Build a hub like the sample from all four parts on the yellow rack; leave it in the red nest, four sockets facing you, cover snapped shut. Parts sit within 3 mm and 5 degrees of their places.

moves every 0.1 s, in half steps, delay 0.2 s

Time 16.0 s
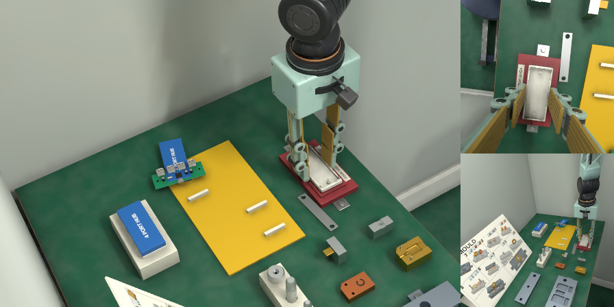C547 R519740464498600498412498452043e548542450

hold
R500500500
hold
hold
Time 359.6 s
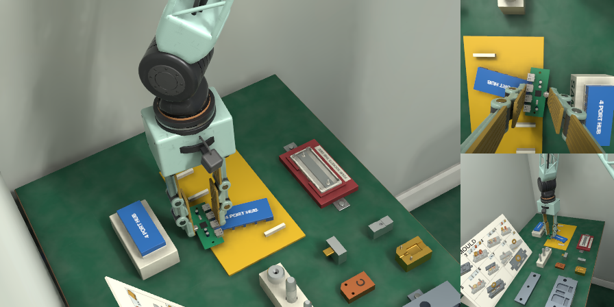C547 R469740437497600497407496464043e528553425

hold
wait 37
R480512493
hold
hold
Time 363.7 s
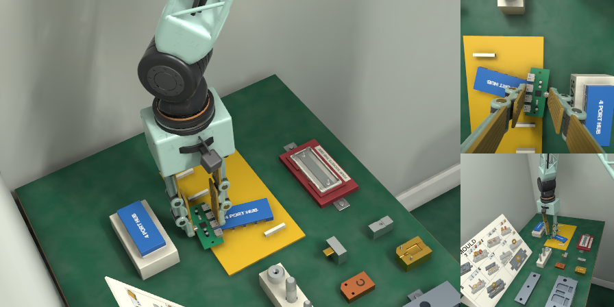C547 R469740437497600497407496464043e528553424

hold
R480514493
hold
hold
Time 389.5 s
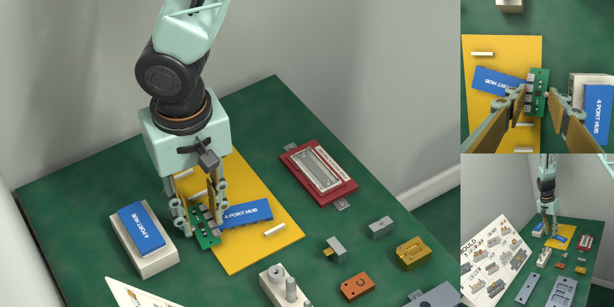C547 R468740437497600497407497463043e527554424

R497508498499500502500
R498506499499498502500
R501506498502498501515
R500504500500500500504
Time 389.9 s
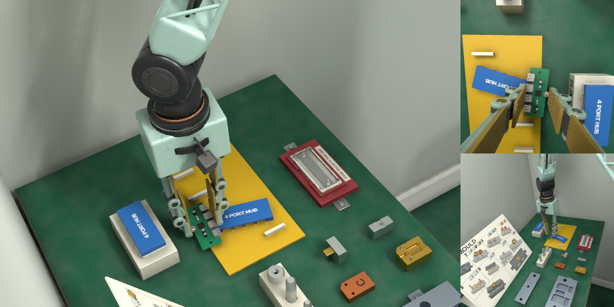C547 R468740437498600498407498463042e527554424

hold
hold
hold
hold
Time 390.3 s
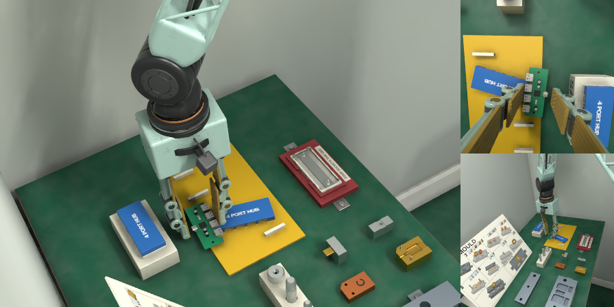C547 R468740437499600498407498463047e527554424

hold
R499504502500500500500
R499506502501498498500
R497506500504498495500
R497504500504500495500
R497504500504500495500
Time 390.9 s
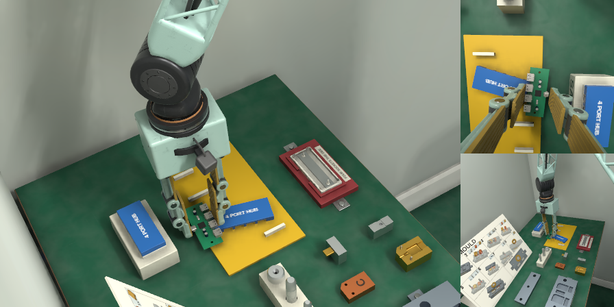C547 R468740437500600499407500462047e526555423

R499504502502498497500
hold
hold
hold
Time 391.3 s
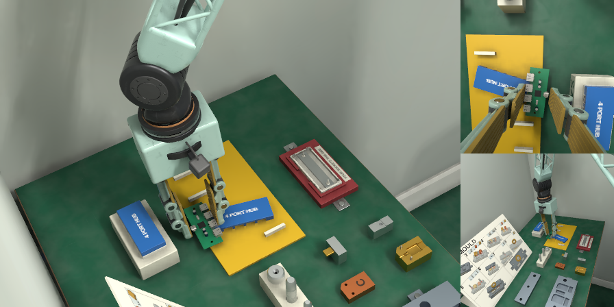C547 R467740437504600501408504462047e525556422

R500502500500500500489
hold
hold
hold
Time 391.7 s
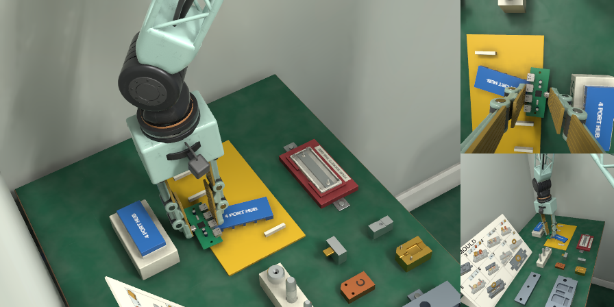C547 R468740437504600501408504462043e525556422

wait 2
R500504500500500503490
R500506500
R500508500499500502500
R500510500
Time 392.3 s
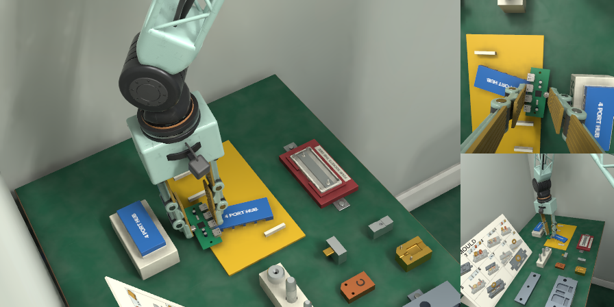C547 R468740437503600501408504462043e525556422

R500510500
hold
hold
R497510500
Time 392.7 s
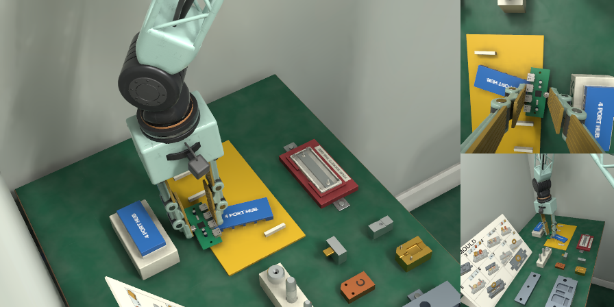C547 R468740437504600501408504462043e525556422

R497512500499500504500
R496512499
R492512497498502506500
R490512497
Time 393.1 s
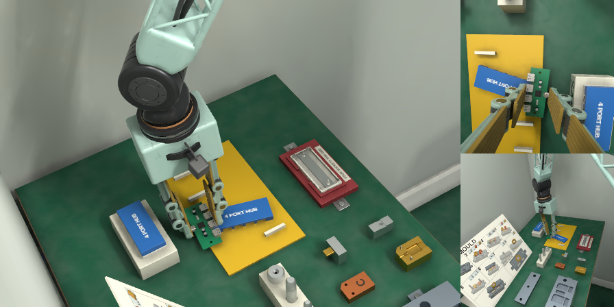C547 R468740437503600501408504462043e525556422

R488512496498502506500
R486512495
hold
R486512495497502508500
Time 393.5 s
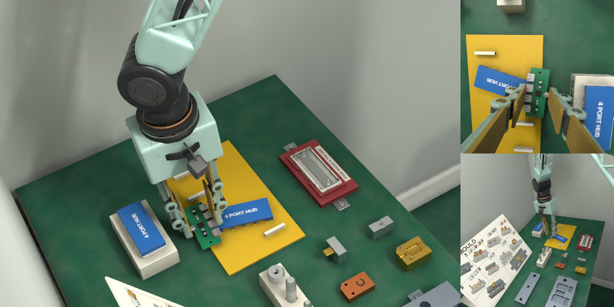C547 R467740437504600501407504462043e525556422

hold
hold
hold
hold
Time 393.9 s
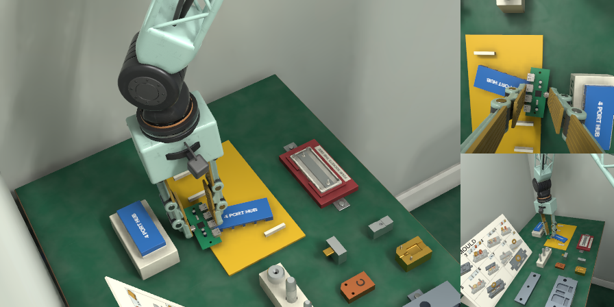C547 R467740437504600501407504463043e525556422

hold
hold
hold
hold
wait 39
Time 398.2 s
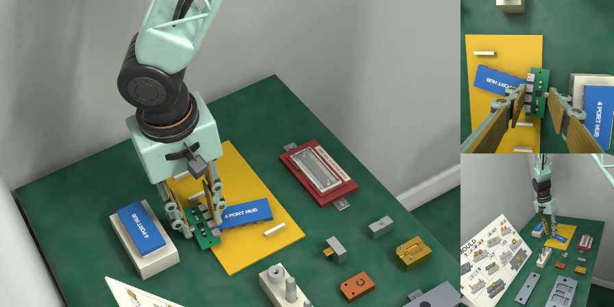C547 R467740437504600501407504463043e525556422

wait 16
R486512495
R486510495
hold
hold
hold
hold
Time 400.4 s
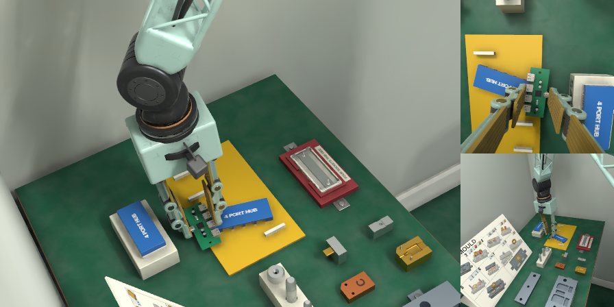C547 R467740437504600501407504463043e525556422

hold
hold
hold
hold
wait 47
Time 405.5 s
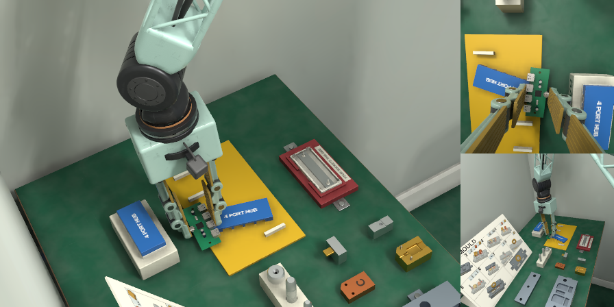C547 R467740437504600501407504462043e525556422

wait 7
R486510495
hold
hold
hold
R485510497
hold
hold
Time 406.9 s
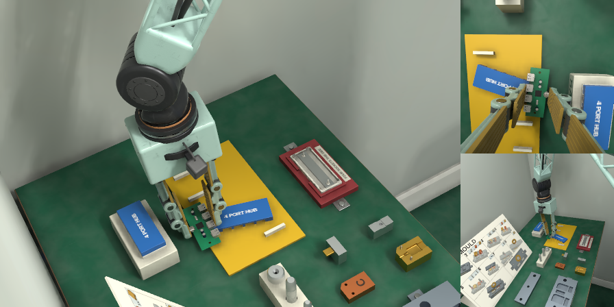C547 R467740437504600501407504462043e525557422

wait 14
R486510495
hold
hold
hold
hold
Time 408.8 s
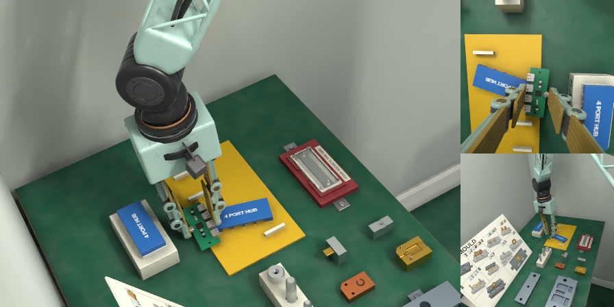C547 R467740437504600501407504462043e525557422

hold
hold
hold
hold
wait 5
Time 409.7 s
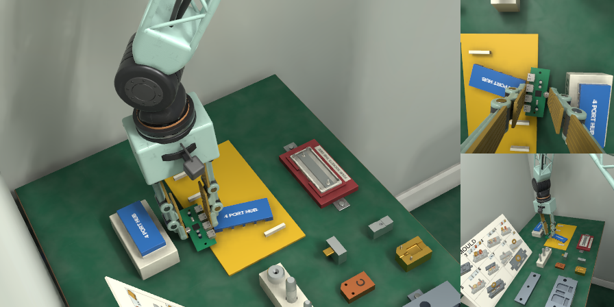C547 R465740436503600500407503463043e525557422

hold
hold
hold
hold
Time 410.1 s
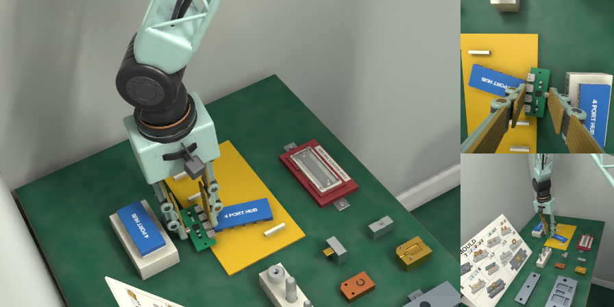C547 R465740436502600500407502463043e525556422

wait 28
R497506498
R497502498
R498496499
R500490500
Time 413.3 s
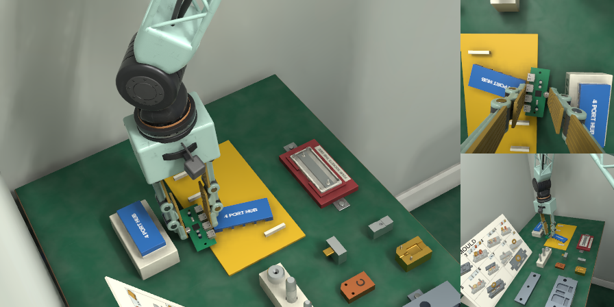C547 R465740436502600500407502463043e525556422

R500480500
R502472501500498500500
R506470505
R513472509
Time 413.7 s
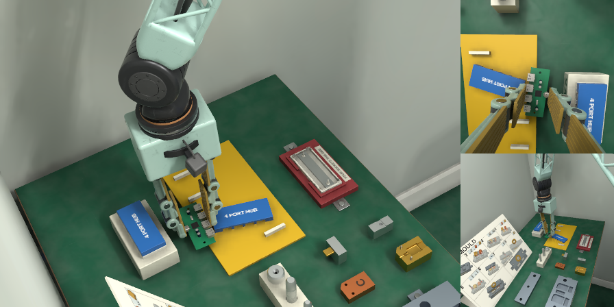C547 R465737436501600500407500463043e527553422

R522482514498498499500
R533490519
R541496522500498500500
R544496525500496500500
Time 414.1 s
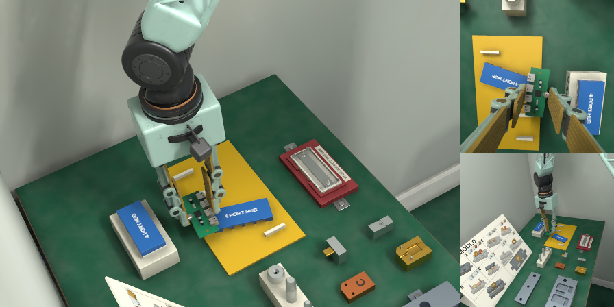C547 R469732438500600499408500461043e532548424

R548498526
R551500525500498497500
R551502525500496497500
R551502528
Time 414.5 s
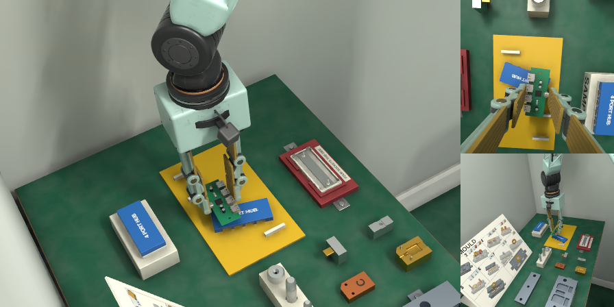C547 R479732444499600499409499460043e536544428

R554498527501498498500
R554496527500498500500
R553498526500496500500
R553502526
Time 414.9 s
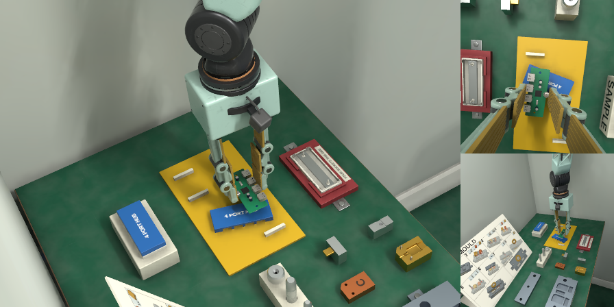C547 R491732450499600499410499457043e542541433

R551504525500498497500
R549502524501498498500
R548502523501496498500
R543502522
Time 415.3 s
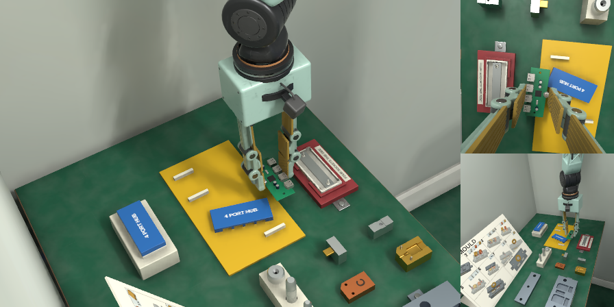C547 R502732455499600498410498455043e546538439

R543502522500498497500
R542500521500498497500
R540496520
R534498518
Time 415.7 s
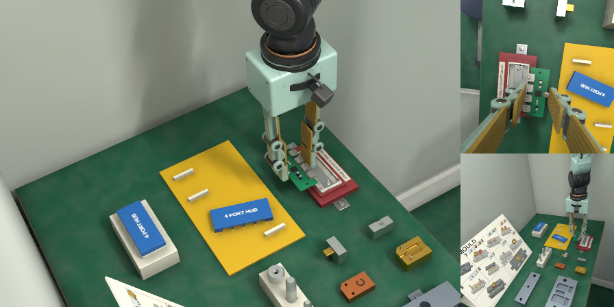C547 R512732460499600498411498453043e551537444

R527504515
R518508513
R510512507
R503514502
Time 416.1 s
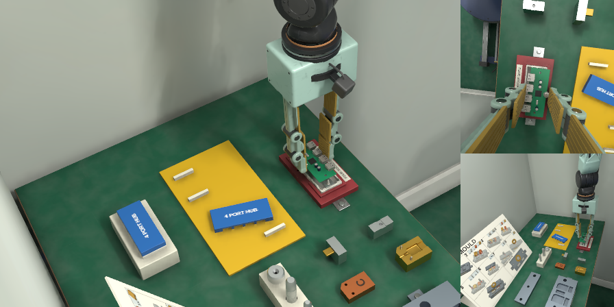C547 R519733464499600498412498453043e553536447

R499512502
R499508502502498501500
hold
hold
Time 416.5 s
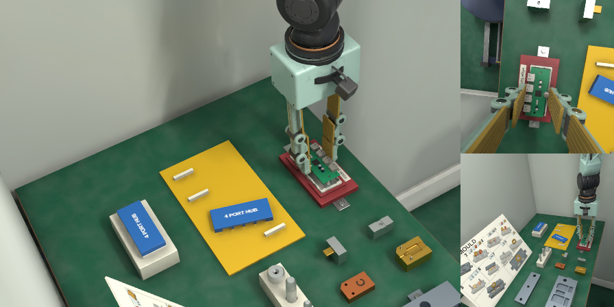C547 R519735465499600498412499453043e551538448

hold
R500502500
R498506499499500502500
R497506498
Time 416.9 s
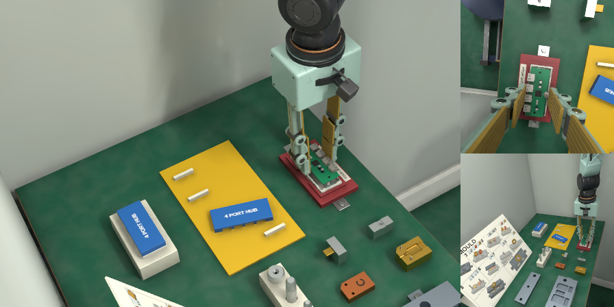C547 R519736465499600499412498453043e551538448

R500504497499500502500
R501502498499500502500
hold
hold
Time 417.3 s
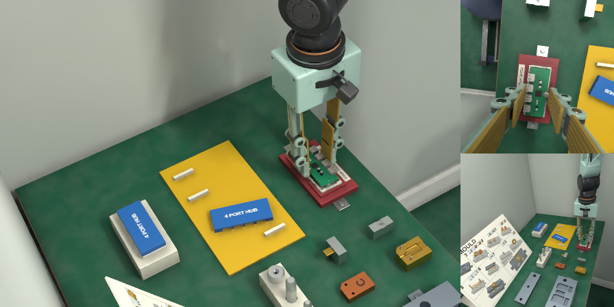C547 R519737464498600498412497453043e551539449

hold
R499502502
R499504502
R500506500
R500504500
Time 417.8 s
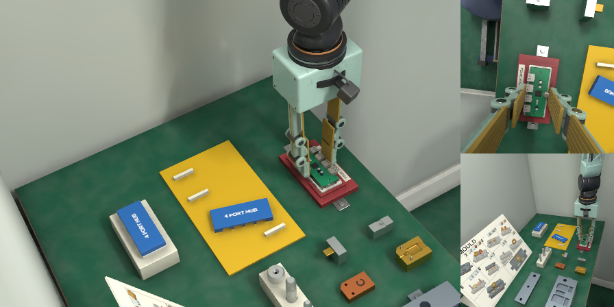C547 R519737464497600498412497453043e551539449

R500504500
hold
R501504498
R501506498
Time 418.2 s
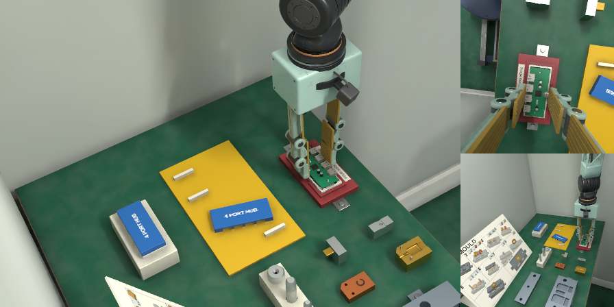C547 R519738464498600498412497453043e550540450

R500506500
hold
hold
R500502500500500500514
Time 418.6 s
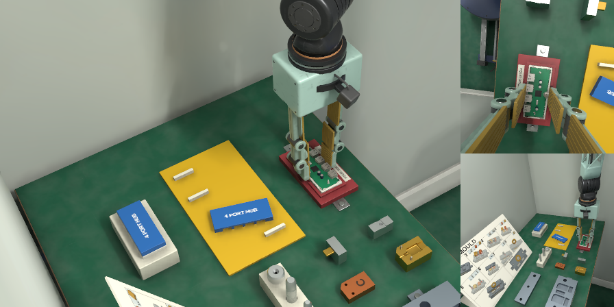C547 R519739464497600498412497453043e550540450

R500502500500500500513
hold
hold
hold
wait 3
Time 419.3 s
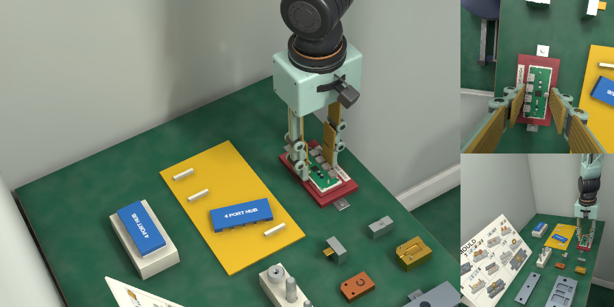C547 R519739464497600498412497453056e550541450

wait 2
R500498500
R500496500
R500490500
R500484500500500500507
R498478499
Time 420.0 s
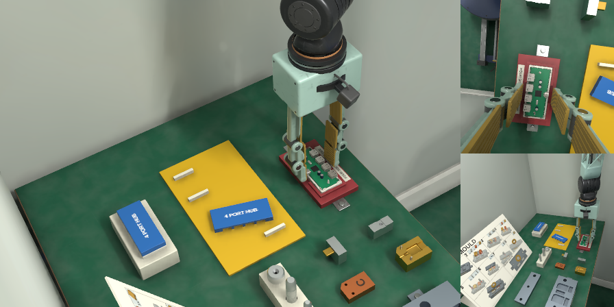C547 R519738464497600498412497453056e550540449

R495476496498502499515
R485480489498504499500
R475488484500504500507
R467496478501506498500
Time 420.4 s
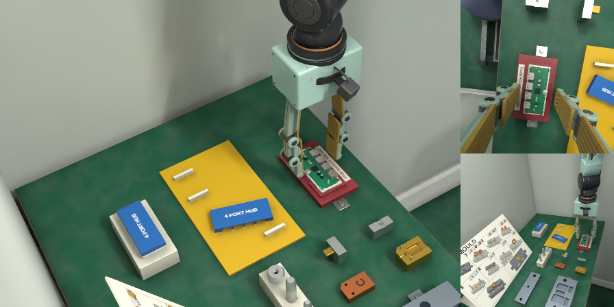C547 R518734464497600497411496454071e553536447

R464500478501508498507
R459502478500510500500
R461500476499510502508
R459500472499508502500
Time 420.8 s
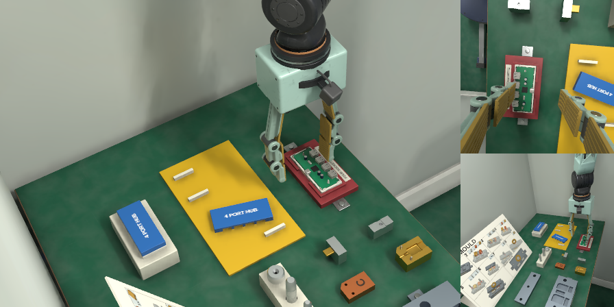C547 R511733459498600498409498458086e549537442

R456500468500508500507
R458500469500510500500
R460498470499510502507
R459498475499508502500
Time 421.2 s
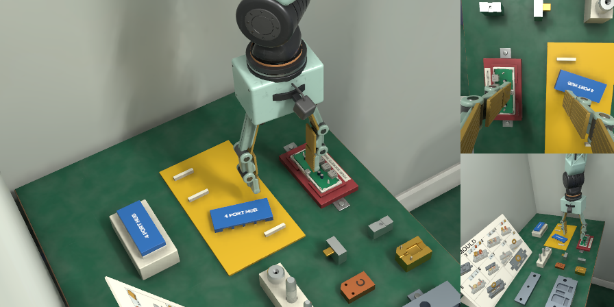C547 R501733453499600499406499465103e544539436

R461500476499508502507
R461500476499508502500
R463498476499508502503
R467500478499508502500
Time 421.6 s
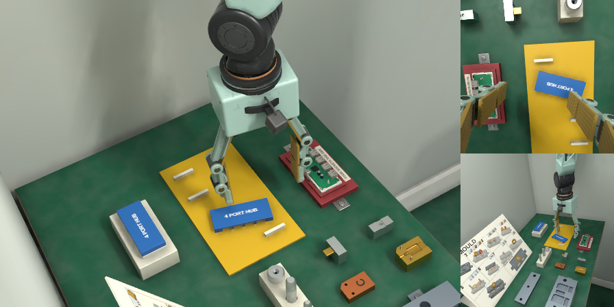C547 R493732447499600499404499472118e541541431

R471504481499508502500
R479514487499506502500
R488522493499504502500
R495524496499504502500
